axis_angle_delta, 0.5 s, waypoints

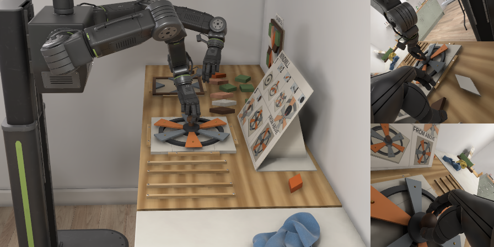R 466 -22 67, 1 0 -100, 32 -95 0, 25, tips 13 19 104, 21 57 105, 5 58 105, -9 36 47, -18 36 43. L 546 242 123, 0 -2 -100, 33 94 -2, 49, tips 13 -9 104, 20 -70 105, 6 -70 105, -9 -34 55, -18 -33 50. Base. Camera 339 -1679 787, 6 91 -41, 100 -6 1

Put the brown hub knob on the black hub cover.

right position: -0.3 0.0 0.1; rotation: 0.00 0.01 1.00 33.1; gripper: 3.7; thumb: -0.1 -0.5 0.0; index: 0.0 0.9 0.0; middle: 0.0 0.5 0.0; ring: 0.0 -0.1 0.0; little: 0.0 -0.1 0.2
left position: 0.0 -0.1 0.0; gripper: 4.9; thumb: 0.0 0.0 0.0; index: 0.0 0.0 0.0; middle: 0.0 0.0 0.0; little: 0.0 0.0 0.0
base: 0.0 0.0 0.0
